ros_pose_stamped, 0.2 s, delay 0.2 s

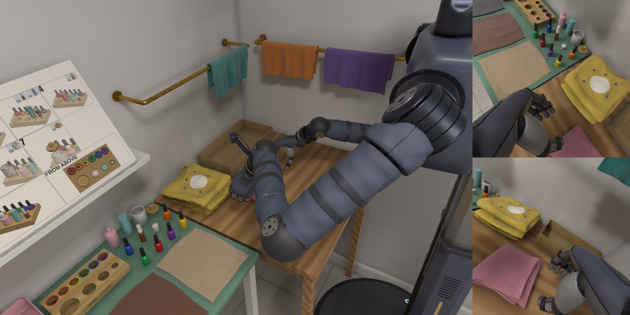R 490 -132 96, 18 12 -98, 98 -9 17, 50, tips 15 14 124, 21 79 125, 4 80 125, -13 80 121, -27 82 109. L 529 92 155, 31 -65 -70, -36 -76 54, 40, tips 15 -19 124, 21 -74 125, 4 -75 126, -12 -75 122, -28 -77 109. Base. Camera 95 819 858, 43 -70 -58, -88 -47 -8
right_pose: {position: {x: 0.4899, y: -0.1320, z: 0.0963}, orientation: {x: 0.731, y: 0.673, z: 0.108, w: 0.018}}
right_gripper: {position: 0.0501}
right_thumb: {thumb_x: 0.0151, thumb_y: 0.0143, thumb_z: 0.1242}
right_index: {index_x: 0.0209, index_y: 0.0791, index_z: 0.1254}
right_middle: {middle_x: 0.0037, middle_y: 0.0797, middle_z: 0.1254}
right_ring: {ring_x: -0.0127, ring_y: 0.0796, ring_z: 0.1214}
right_little: {little_x: -0.0275, little_y: 0.0818, little_z: 0.1093}
left_pose: {position: {x: 0.5286, y: 0.0919, z: 0.1546}, orientation: {x: 0.913, y: -0.122, z: 0.212, w: 0.327}}
left_gripper: {position: 0.0402}
left_thumb: {thumb_x: 0.0151, thumb_y: -0.0193, thumb_z: 0.1241}
left_index: {index_x: 0.0213, index_y: -0.0743, index_z: 0.1251}
left_middle: {middle_x: 0.0044, middle_y: -0.0746, middle_z: 0.1256}
left_ring: {ring_x: -0.0125, ring_y: -0.0751, ring_z: 0.1220}
left_little: {little_x: -0.0279, little_y: -0.0767, little_z: 0.1093}
base: {forward: 0.0000, left: 0.0000, turn_left: 0.000}

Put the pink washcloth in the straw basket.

right_pose: {position: {x: 0.4916, y: -0.0882, z: 0.0774}, orientation: {x: 0.734, y: 0.670, z: 0.103, w: 0.024}}
right_gripper: {position: 0.0504}
right_thumb: {thumb_x: 0.0152, thumb_y: 0.0141, thumb_z: 0.1242}
right_index: {index_x: 0.0209, index_y: 0.0792, index_z: 0.1253}
right_ring: {ring_x: -0.0127, ring_y: 0.0798, ring_z: 0.1214}
right_little: {little_x: -0.0274, little_y: 0.0820, little_z: 0.1093}
left_pose: {position: {x: 0.5284, y: 0.0918, z: 0.1542}, orientation: {x: 0.913, y: -0.122, z: 0.212, w: 0.327}}
left_gripper: {position: 0.0403}
left_thumb: {thumb_x: 0.0153, thumb_y: -0.0188, thumb_z: 0.1244}
left_middle: {middle_x: 0.0045, middle_y: -0.0745, middle_z: 0.1257}
left_ring: {ring_x: -0.0125, ring_y: -0.0752, ring_z: 0.1221}
left_little: {little_x: -0.0279, little_y: -0.0769, little_z: 0.1093}
